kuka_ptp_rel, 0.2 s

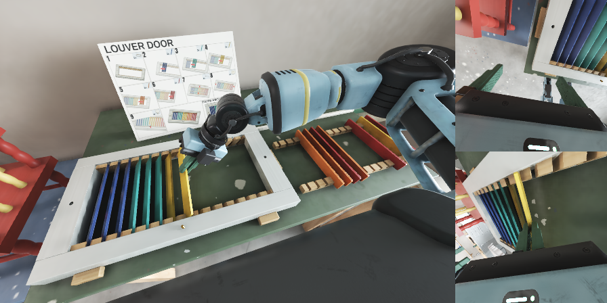R joints 128 30 -106 109 -74 38 70, 463 28 894, -1 64 -77, 0 -77 -64, 5. L joints 148 79 -89 131 113 -107 55, 341 351 1029, 0 0 -100, 0 -100 0, 110. Torso joints 361. Base. Camera 203 -21 1257, 61 -18 -77, -28 -96 0

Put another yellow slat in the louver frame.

R: PTP_REL {A1 -0.13, A2 -0.53, A3 -0.41, A4 -0.08, A5 -0.89, A6 -0.56, A7 0.77}
R: GRIP(0.0)
